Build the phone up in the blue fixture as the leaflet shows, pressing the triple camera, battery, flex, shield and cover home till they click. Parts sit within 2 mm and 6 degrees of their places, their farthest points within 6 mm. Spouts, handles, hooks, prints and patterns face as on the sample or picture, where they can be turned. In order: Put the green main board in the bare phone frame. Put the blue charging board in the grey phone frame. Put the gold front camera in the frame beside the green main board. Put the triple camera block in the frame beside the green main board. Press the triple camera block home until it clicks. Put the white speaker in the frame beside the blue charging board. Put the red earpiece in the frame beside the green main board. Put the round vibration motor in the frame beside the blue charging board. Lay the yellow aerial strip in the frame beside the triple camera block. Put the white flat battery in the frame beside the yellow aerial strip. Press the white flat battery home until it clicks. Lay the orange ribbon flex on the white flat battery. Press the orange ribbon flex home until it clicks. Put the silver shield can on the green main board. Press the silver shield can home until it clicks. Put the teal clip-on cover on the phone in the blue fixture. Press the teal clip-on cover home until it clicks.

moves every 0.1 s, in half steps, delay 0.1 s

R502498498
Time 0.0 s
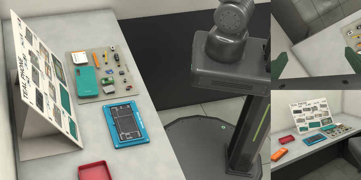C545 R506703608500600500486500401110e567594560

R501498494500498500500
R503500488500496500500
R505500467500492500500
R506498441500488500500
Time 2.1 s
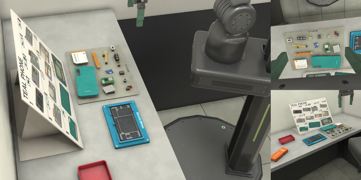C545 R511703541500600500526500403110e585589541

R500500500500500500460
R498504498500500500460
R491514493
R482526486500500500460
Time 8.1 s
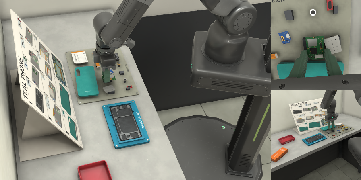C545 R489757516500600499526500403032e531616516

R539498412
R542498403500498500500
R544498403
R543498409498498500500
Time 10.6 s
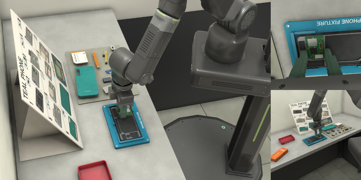C545 R503764482500600500529500404032e540621492

hold
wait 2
R502498502
R502492502
R500488502
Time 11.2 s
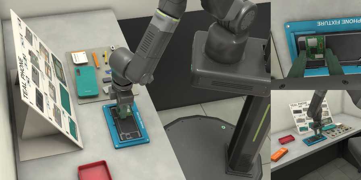C545 R503764482500600500529500404036e540621493

R500488502
R500492502
hold
hold
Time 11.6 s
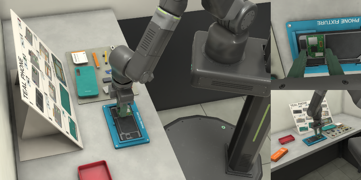C545 R503762482500600500529500404036e541620493

R502490502500502500497
R500482504500506500500
R499476514498516500500
R496478524500526500500
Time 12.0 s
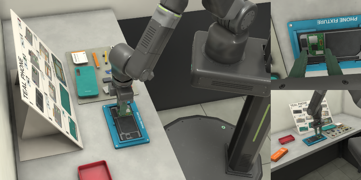C545 R503759483500600500524500403033e542618496

R492486539500532500500
R491496547500536500500
R489498553500538500500
R488498556500536500500
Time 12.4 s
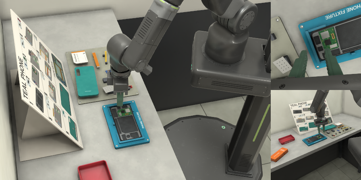C545 R501758493500600500497500400033e540616501

R488498556500536500500
R490498555500536502500
R490498555500536502500
R490500555500536500500
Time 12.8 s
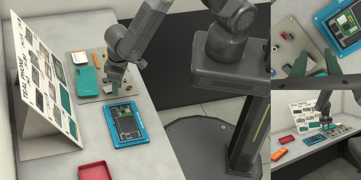C545 R498757505500600500470500405033e537615508

R488500556500536500500
R488500556500536500500
R490498555500536500500
R490498555500536500500
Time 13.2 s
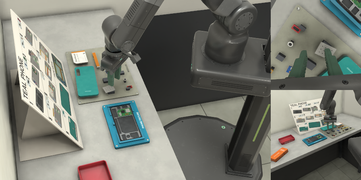C545 R495758517500600499444500417033e533615516

R490498555500536500500
R490498555502536500500
R490498555502536502500
R489500551500536502500
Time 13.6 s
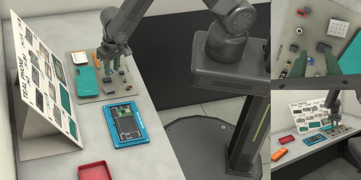C545 R492758529500600500424500435033e530615523

R492504543500536500500
R493508533500532500500
R496514521500522500500
R501520508500512500500
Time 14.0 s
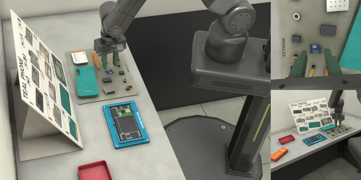C545 R490760536500600499411500455033e527616528

R502518502
R502510502
hold
hold
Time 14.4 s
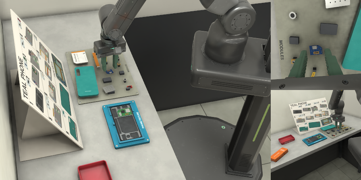C545 R490762537500600500410500457033e525618528

hold
R502504500
R502510500
R500514500
R502514500
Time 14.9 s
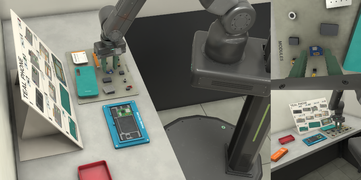C545 R490765536500600500410500457033e524620527

R502510500
R502508500
hold
R502502502
